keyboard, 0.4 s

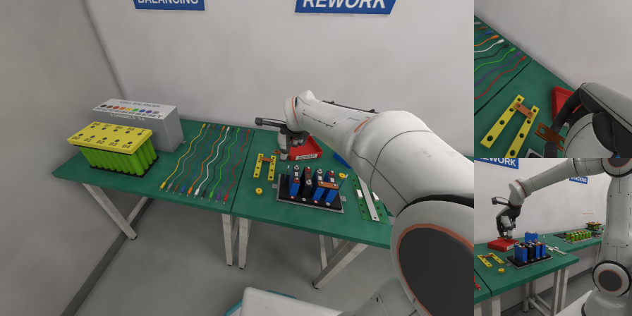R 185 493 564, 0 100 -3, 26 3 96, 7, tips 25 44 154, 25 82 157, 9 64 89, -15 60 79, -31 60 72. Base. Camera 626, 0 67 74, 100 0 0

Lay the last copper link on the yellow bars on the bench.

> a43 f75 w19 x7
